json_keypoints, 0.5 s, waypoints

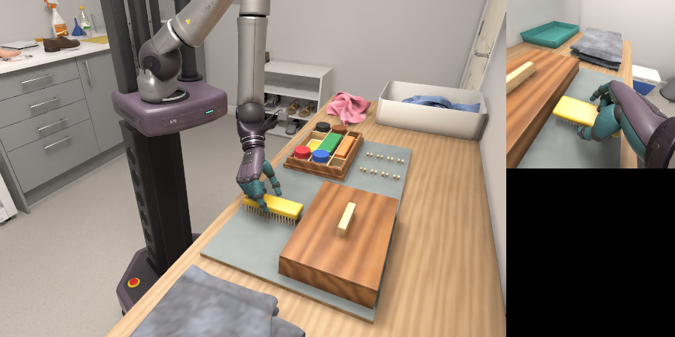R 458 67 859, 47 20 -86, 39 -92 0, 42, tips 16 8 124, 15 85 126, 6 44 74, -10 41 66, -21 39 60. Base. Camera 963 -409 1359, -66 55 -51, 64 77 0
{"arm": {"points": [401.7, 42.5, 961.5, 446.4, 95.1, 858.7, 470.5, 38.6, 858.6], "thumb": [15.5, 8.1, 124.4], "index": [15.2, 85.4, 125.6], "middle": [6.3, 43.8, 74.1], "ring": [-9.8, 40.6, 65.6], "little": [-21.5, 38.8, 59.5]}, "base": [0.0, 0.0, 0.000]}

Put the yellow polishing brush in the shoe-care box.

{"arm": {"points": [401.8, 42.4, 960.5, 447.9, 91.4, 857.6, 469.0, 42.2, 857.5], "thumb": [15.5, 14.2, 124.4], "index": [15.2, 79.1, 125.6], "middle": [6.3, 43.9, 73.7], "little": [-21.6, 39.3, 59.5]}, "base": [0.0, -0.1, 0.000]}
